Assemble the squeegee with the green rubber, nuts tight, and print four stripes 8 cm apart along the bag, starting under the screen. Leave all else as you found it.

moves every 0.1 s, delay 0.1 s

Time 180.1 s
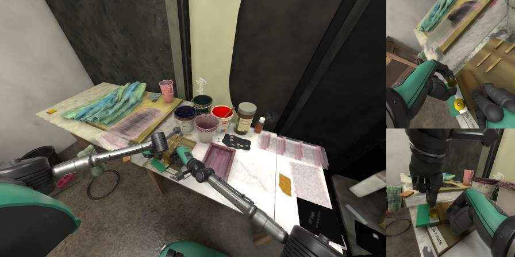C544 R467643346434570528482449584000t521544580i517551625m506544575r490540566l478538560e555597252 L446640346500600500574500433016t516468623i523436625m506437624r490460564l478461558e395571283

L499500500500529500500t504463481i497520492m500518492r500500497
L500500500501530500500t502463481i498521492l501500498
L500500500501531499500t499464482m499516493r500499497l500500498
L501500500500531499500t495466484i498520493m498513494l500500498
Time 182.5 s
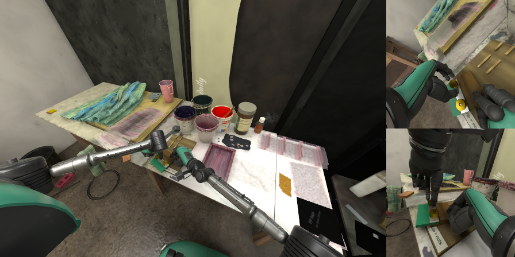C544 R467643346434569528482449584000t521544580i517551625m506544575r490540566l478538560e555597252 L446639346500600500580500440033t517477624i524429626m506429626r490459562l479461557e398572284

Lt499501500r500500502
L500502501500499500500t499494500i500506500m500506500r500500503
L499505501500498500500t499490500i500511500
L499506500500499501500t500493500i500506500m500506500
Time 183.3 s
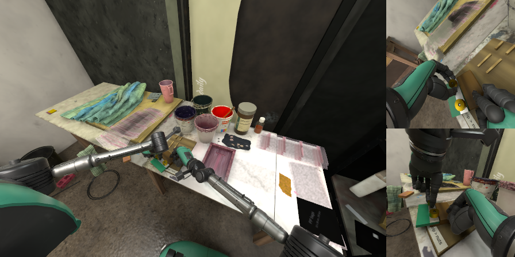C544 R467643346434570528482449584000t521544580i517551625m506544575r490540566l478538560e555597252 L446640346500600500574500433018t516470624i524437626m506437625r490459565l478461559e395571282

L500501500500530500500t502469487m500513494l501499497
L500500500500530500500t501468485i498519493m499513494r500500497
L500500500500530500500t498468485i498520492r500500497l500500498
L501500500500530499500t495470486m500511495l500500498
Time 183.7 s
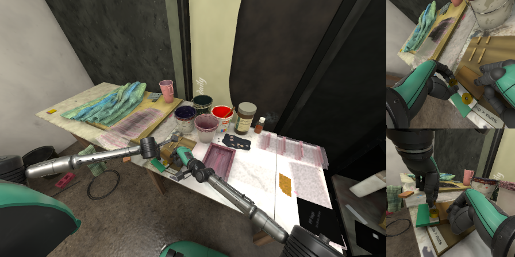C544 R467643347434570528482449584000t521544580i517551625m506544575r490540566l478538560e555597252 L446640346499600500540500409014t522467623i524435625m505440624r490459562l479460556e388562279

L501500500501530499500t493473488i496519493m501509496r500500497l500500498
L501500500501530499500t490476489l500499498
L502500500500530499500t489478491i497518494m501506498r500499497l500499498
L503499499500524500500t488480492i498518494m501504498l500499498
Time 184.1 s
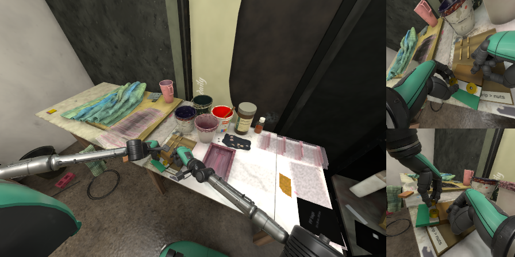C544 R468643347434570528482449584000t521544580i517550625m506544575r490540566l478538560e556597252 L445641346499600500499500400013t524466623i523434626m505442623r491459559l479459554e383555275

L503499499500513499500t487481492i498520493m501503498l500499498
Lt485482492i498518494m501503498r499499499
Lt484483493r499499499
Lt484482493i499519494
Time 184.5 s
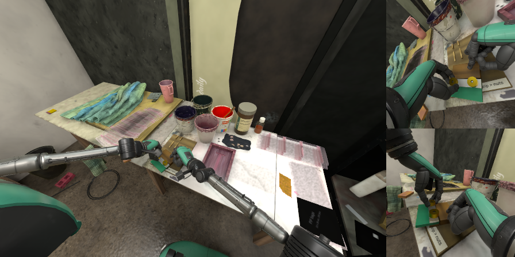C544 R467643346434570528482449584000t521544580i517550625m506544575r490540566l478538560e555597252 L445641346500600500483500401014t523466623i523433626m505441624r490458557l478458551e382553274

L502500500500501500500t494491497i500510497m500502499
L501500500t507499500i499500500m499500500r501501500
R502504497i499502500 L501496500499501500500t510502500i499498500m499498500
R504496495i499502500 L501487500t509502500i499498500m500497501
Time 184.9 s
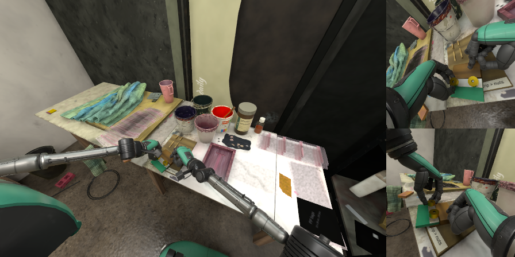C544 R468643346434570528482449584000t521544580i517550625m506544575r490540566l478538560e555597251 L444640346499600500482500402015t516467623i523432626m505442623r490458557l478458551e382552274

R509487492499500500500 L502483501499508500500t506501499i500498499m500497500
R517478490498502501500 L503487500498521500500t503502500i500498500m500496501
R525479490497505501500i500501500 L504494499497531499500t498510501i500493500m500489501r500502502l500502504
R530488490494508501500i500500501 L504497499497533498500t494511501m501488501r499501506l500501503
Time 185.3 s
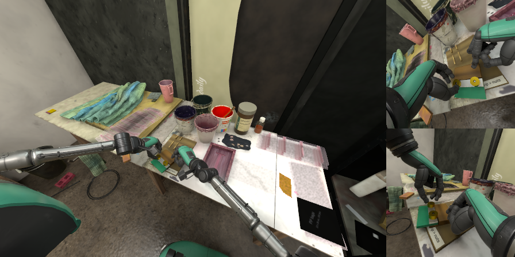C544 R472637342434570527484452586000t521544580i517548625m506544575r490540566l478538560e552605237 L446635346499600497463497407021t523469623i523430626m505438624r491459557l478458551e381548273

R532497491493509502500 L503498501497531499500t494509501i501497500r499501505l501503504
R533501491492510502500i500501500 L503499501497531499500t495505501r500500504l501501504
R535502490491510502500i500499500e500505474 L504499500497533499500m501498501r500500502l500501504
R536502489490511503500i500498499e507504477 L505498499496535499500t498501500r500500502
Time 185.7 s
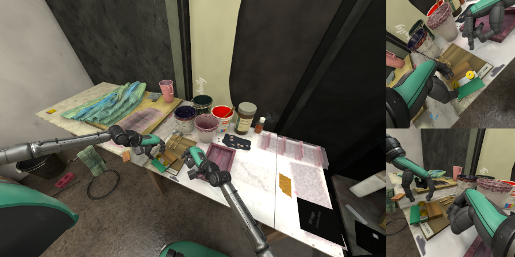C544 R486635338436572528497461592000t521544580i517548624m506544575r490540566l478538560e550608224 L447635346499600492426494433039t517480624i524425626m506427625r490460562l479461557e383550276

R540502488489512503500i500499500e514503479 L505499499496539499500r500500502l500500502
R544502487488514503500i500501500e519502479 L506499499496543498500r500500502
R547501487488515503500i500501500e525500481 L507498499495546498500
R548502486488515504500e529499483 L507498499495547498500r500499501
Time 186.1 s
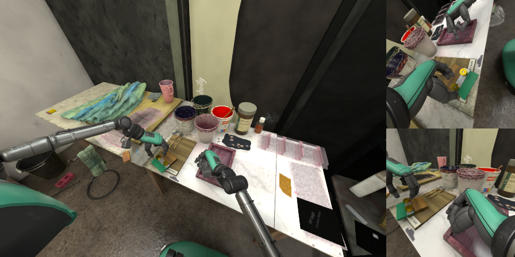C544 R504636333438574528516477596000t521544580i517547624m506544575r490540566l478538560e558609215 L449634345496599486401494485040t515481624i524426626m507426626r490460565l479461559e391558285

R548502486487514504500e529497485 L507499499495545499500
R548502486487514504500e521497485 L506499498496542499500
R546501487488514503500e511497485 L505498499496535500500r500500501
R541502487489513503500e506499487 L503500499497526500500
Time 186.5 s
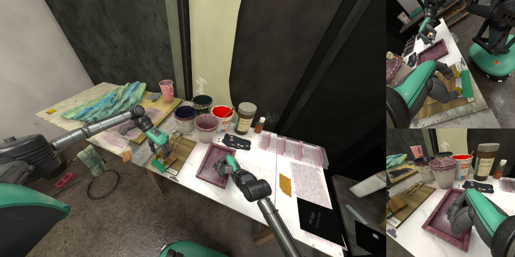C544 R524637328440575528537495593000t521544580i518545624m506544575r490540566l478538560e567608208 L452633344490598484411499546040t515481624i524426626m507426626r490460566l479461559e405564296

R533501490491510503500 L502500499499515500500
R524502493493507502500 L500501499500506501500
R514500496496504501500
R506500498498502500500
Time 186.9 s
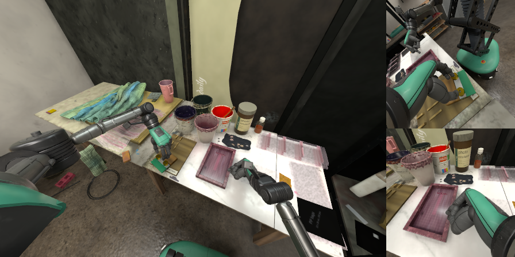C544 R537637324441576527549507587000t521544580i518545624m506544575r490540566l478538560e568607205 L453633344487598484422500562040t515481624i524426626m507426626r490460566l479461559e409564298

hold
hold
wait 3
L500499499
hold
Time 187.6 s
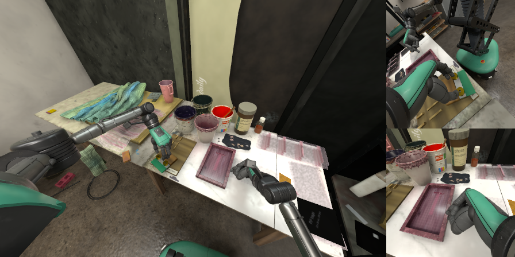C544 R538637324442577527550508586000t521544580i518545624m506544575r490540566l478538560e568607205 L453633344487598484421500562040t515481624i524426626m507426626r490460566l479461559e409564298

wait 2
Lt500501500i500498500
Lt499509502i499490502m500494501r499500504l500500502
Lt499520501i498482501m499483501r499497528l502504514
Lt500527499i498474499m498476501r497470552l499488540
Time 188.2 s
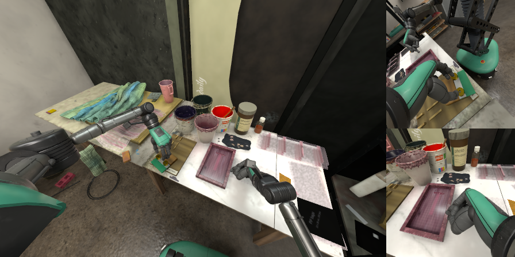C544 R538637324442577527550508586000t521544580i518545624m506544575r490540566l478538560e568607205 L453633343487598484421500562050t515485625i523419627m507423626r490460569l479461561e409564298

Lt501523497i498481498m498475499r497439549l494456546
Li499487497m498483498r496438527l491434528
Lr501466505l493449506
Lr501485498l499476495
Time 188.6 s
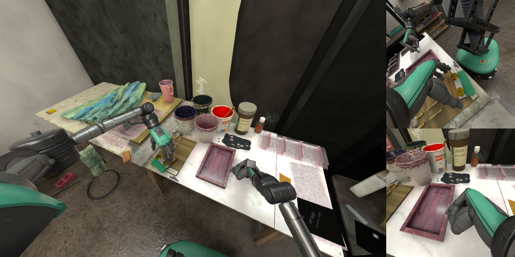C544 R538637324442577527550508586000t521544580i518545624m506544575r490540566l478538560e568607205 L453633343487598484421500562096t515510623i521397625m505397626r486409624l474424610e409564298

Lr501494499l501492496
Ll501495497
hold
hold
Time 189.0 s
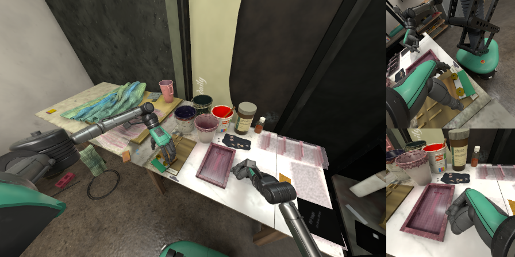C544 R538637324442577527550508586000t521544580i518545624m506544575r490540566l478538560e568607205 L453633343487598484421500562096t516512623i521394624m504393625r487394622l473398603e409564298

hold
Rt500501504i499507502m500500501
Rt499498520i498523505m500502515
Rt496479539i500538505m499514536
Rt494450539i504551501m499545547l501501499
Rt495447523i506539498m501559534
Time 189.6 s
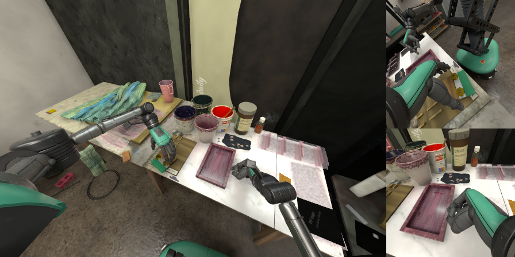C544 R538637324442577527550508586009t519535610i517570629m505549601r490540566l478538560e568607205 L453633343487598484421500562096t515512623i521394624m504393625r487394622l472397603e409564298

Rt498464505i506526496m502542516
Rt500485497i504513496m501525501l501500500
Ri502506498
Rm500506499
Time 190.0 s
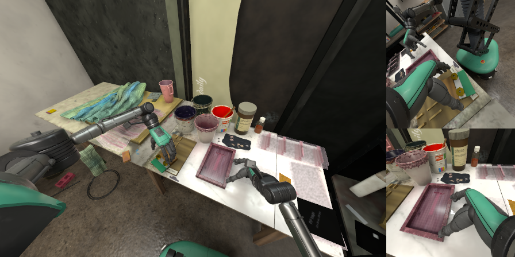C544 R538637324442577527550508586096t515490624i523603625m506600626r490540566l478539559e568607205 L453633343487598484421500562096t515512623i521394624m504394625r487394622l472397603e409564298

Rt500499500
hold
hold
hold
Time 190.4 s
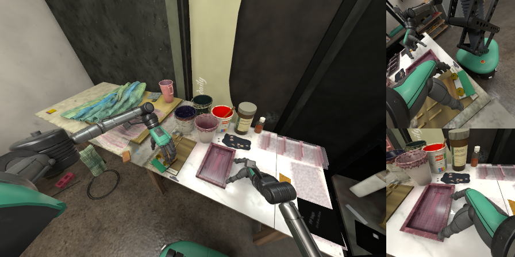C544 R538637324442577527550508586096t515488623i524603625m506606625r490540566l479539560e568607205 L453633343487598484421500562096t515512623i521394624m504394625r487394622l472397603e409564298

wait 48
R498502499t500505501i500495500m500494500 L502506498500501500500
R496505499t500511501i500491500m500489500 L504512497500502500500
R496507499501500500500t500506502i500498501m500496501 L505518497500502500500
R497506499t500520503i500492500m500491500r500500498l500500498 L504519497500502500500
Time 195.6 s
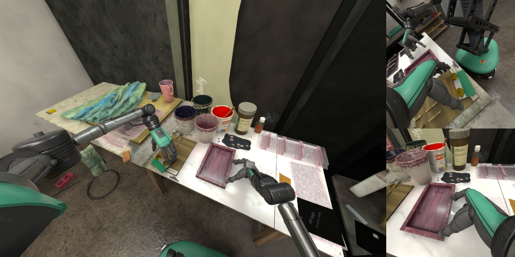C544 R537639323442577527550508586087t516495624i523596627m506599625r490540566l479539560e567608205 L454636343487598484422500563096t515512623i521394624m504393625r487394622l472397603e411566298

R498503499t499503500i500502499m500497500r500500499l501500500 L503518498
Rt500500499i500500499r500500501l500500501 L501516499
Rt500494498i500502499r500500501l500500501 L501514500
R500500500t500505500i500497500m500494499r500500499 L500511500
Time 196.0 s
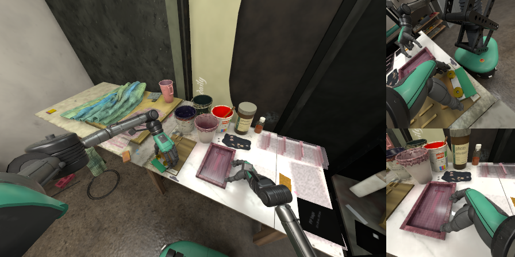C544 R536640323442576527550507586080t515500625i524596626m506595625r490540566l479539560e567608204 L455644342486598484423500564096t515512623i521394624m504393625r487394622l472397603e414569299

Rt501524500i499488501m500486499r500500497l501500497 L500506500
Rt500499500i500501500m500499500r500500501l501500500
Rt500492499i500502499m500506501r500500501l500500501 L499504499
Lm499500501
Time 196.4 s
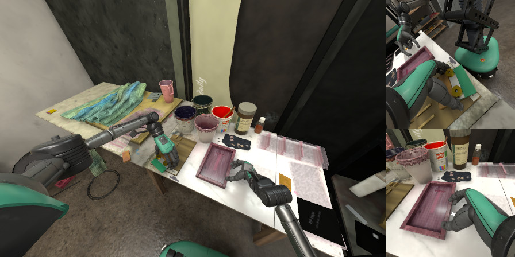C544 R536640323442576527550507586065t515510626i523591627m506588625r490540565l479539559e567608205 L455645342488598484423501564096t515512623i521394624m505394624r487394622l472397603e415570299

Rm500504500
Lm499500502
hold
Lm498500502
Lt500491501i500508501m499505500r500503500l500503502
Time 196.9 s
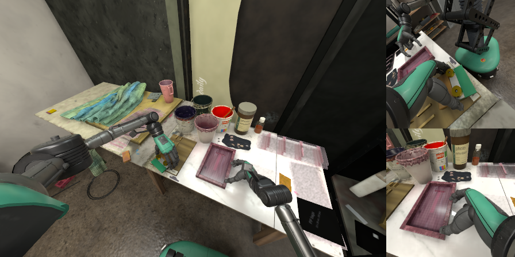C544 R536640323442576528550507586080t515499625i523594625m506594626r490540566l478539560e567608205 L455645342488598483423502564096t515512623i521394624m505394626r487394622l472397603e415570299

L499502499500501503500t500485501i500513501m499510500r500509500l500508504
L500500500t499485501i500514501m500512500r500511500l500510505
L499499500501500501500t499500500i499500500m500513500r500511500l500504502
L498499500503499500500i500500501m500513501r500504500l500499500
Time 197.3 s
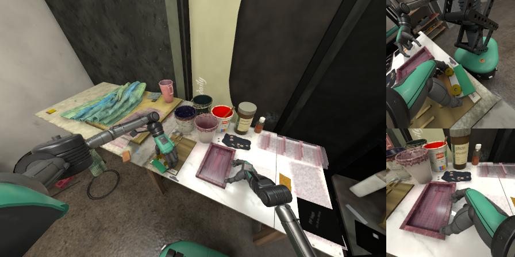C544 R536640323442576527550507586080t515499625i523594625m506594626r490540566l478539560e567608204 L455645342487598483424501565087t516504624i521402625m504401625r487403622l472405607e414570299

L498500500502500500500t500483501i500510501m500499500r500501500l500501500
L500500500500500501500t501461499i500519501m500501501r500502500l500502501
Lt503446493i499527500m500505501r501504500l500503501
R500500500 Lt502447492i499528500m500508501r501506500l500502501
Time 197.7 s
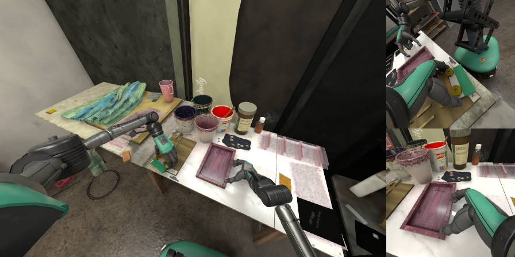C544 R536640323442576527550507586080t515499625i523594625m506594626r490540566l478539560e567608204 L455645342487598484423501564084t516501624i521403625m504403625r487403622l472405607e414569298

Lt502448491i499530499m500509500
Li500530500m500510500r501507501l500502501
L500498500t501449491r501508501l500503501
L500492500l500504501e497494502
L500483500
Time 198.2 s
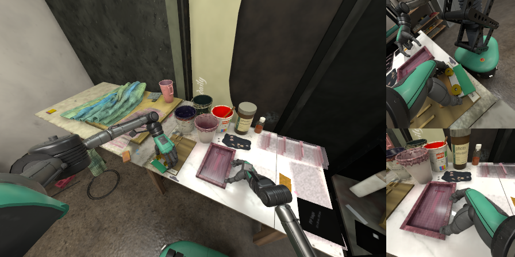C544 R536640323442576527550507586080t515499625i523594625m506594626r490540566l478539560e567608204 L455644342487598484424500564083t517500624i521402625m504402625r487403622l472405607e413569298

L500472500
L504466499502500499500
L517469499507499495500
L529477498513497491500
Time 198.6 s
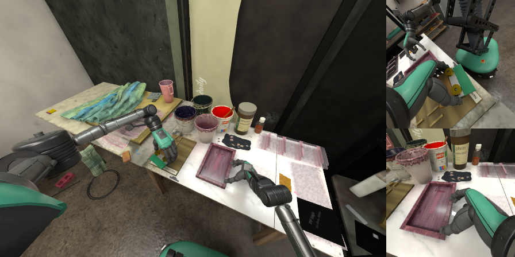C544 R536640323442576527550507586080t515499625i523594625m506594626r490540566l478539560e567608204 L458632342490599489423499564083t517500624i521402625m504402625r487403622l472405607e408564297

L537488498517496489500
L541495497519496487500t500450491i499531500r501507501l501503501
L543499497520496486500e487500489
L542499498520496486500
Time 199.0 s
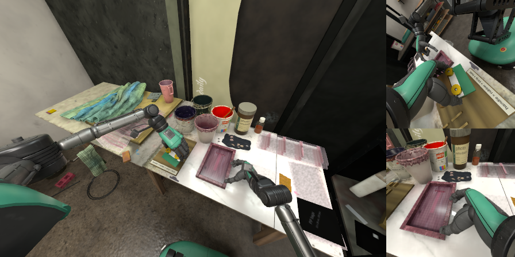C544 R536640323442576527550507586080t515499625i523594625m506594626r490540566l478539560e567608204 L475629343506599516419495559083t517500624i521402625m504402625r487403622l473405607e401564292

L541499498520496486500
L541500498521496486500
L542500498521495486500
L542500498521495486500t499450491
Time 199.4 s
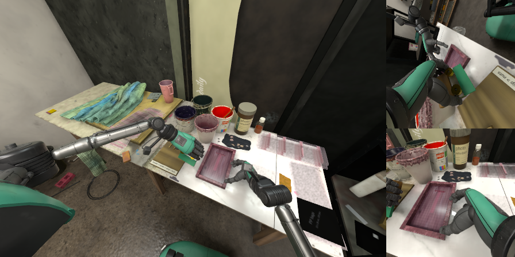C544 R536640323442576527550507586080t515499625i523594625m506594626r490540566l478539560e567608204 L492630344521587544415494552083t517500624i521402625m504402625r487403622l473405607e399567289

L543500498521496486500
L544501499521497486500
L546502502519497487500
L546504507516497489500
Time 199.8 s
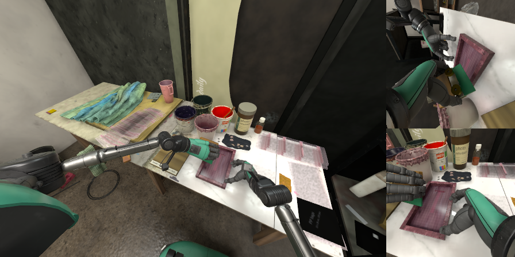C544 R536640323442576527550507586080t515499625i523594625m506594626r490540566l478539560e567608204 L511630345532566568411495546083t516500624i521402625m504402625r487403622l473405607e404575287

L542506515511498493500t499451492r501507501l500503502
L535508519506499497500
L526506518
L517505513r501506500l500502501
